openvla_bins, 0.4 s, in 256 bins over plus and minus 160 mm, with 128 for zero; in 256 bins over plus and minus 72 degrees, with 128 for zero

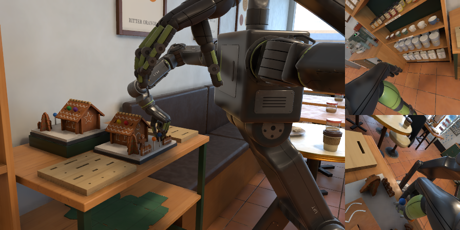R -54 89 1247, -10 97 23, 99 10 0, 0, tips 16 35 124, 16 56 125, 7 45 63, -10 42 57, -22 41 52. L 13 -56 466, -2 97 22, 99 -1 13, 96, tips 15 12 123, 21 -106 124, 4 -106 125, -13 -107 122, -28 -104 102. Base. Camera 1236, 2 -97 -22

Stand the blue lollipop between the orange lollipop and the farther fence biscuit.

128 131 128 129 128 127 0 128 128 128 128 128 128 128 128 128 128 128 128 128 128 128 128 128 128 128 128 128 255 128 128 128 128 128 128 128 128 128 128 128 128 128 128 128 128 128 128
